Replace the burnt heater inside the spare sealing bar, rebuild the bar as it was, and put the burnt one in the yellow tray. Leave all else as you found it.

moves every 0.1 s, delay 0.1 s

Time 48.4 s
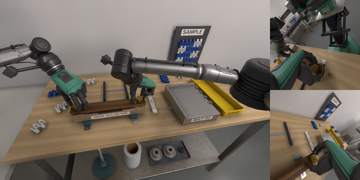C539 R509587346499600500575500566038t515520625i524573625m507573625r490540566l479539559e574539307 L446589332501600500417501556038t516480624i524427625m506427625r490460566l478461559e400534269 E488531

R501498499500528499500 L501500500500527501500
L500499500500509502500
hold
hold
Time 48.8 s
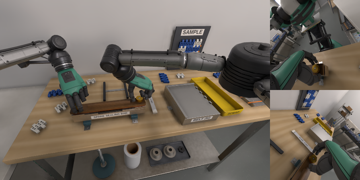C539 R509587346500600500593500536038t515520625i524573625m507573625r490540566l479539559e564532309 L446588333500600500441500580038t516480624i524427625m506427625r490460566l478461560e410534277 E488531

R499500500t500505500i500497500m500496500e498495500 Lt499496500i500504500m500505500
R498501500t500506500i500496500m500495500e496492500
Rm500495500e499491499 Li500504500m500505500
Rt500505500i500496500m500495500 L500499499t500497500i500504500m500505500
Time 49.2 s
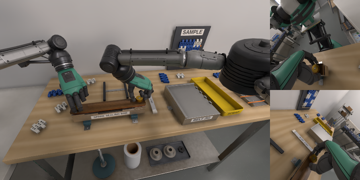C539 R508587346500600500593500537030t515524625i524570625m507569625r490540566l479539559e563530309 L446588333500600500440500580031t515477624i524430625m506431625r490460566l478461560e410534277 E488531

Rt500505500i500496500m500495500e500493499 Lt500497500i500504500m500503500
Ri500496500m500499500 Lt500497500i500504500m500500499
Rt500500499i500496501e499492499 Lt500497500i500504500m500499499
R500500500500496500500t500502499i500501500m500498499e501487498 L500500500500496500500t500501500i500504500
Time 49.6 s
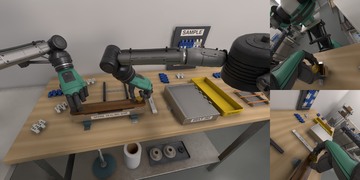C539 R508587346500600500593500537025t515527625i524567625m507567626r490540566l479539559e563528309 L446588333500600500440500580026t515474624i524435625m506432625r490460566l478461560e410534277 E488531

R500500500500478500500t500508498i500498499m499494498r500500499l500501499e512479495 L500500500500477500500t501500500i499500500m500501500
R500500500500457500500t501515497i499495498m499491498r500500497l500500497 L500500500500457500500t501495499i499502499m500503499r500500499l500500499
R501499499500446500500t501517496i499493498m499492497l501500497e541487489 L499499499501446499500t501490498i499504499m500505499r500500497l501500497e456500465
R501499498500444500500t500517495m500491497r500500497l501500497 L500499499501443499500t501489497i499506498m500506498
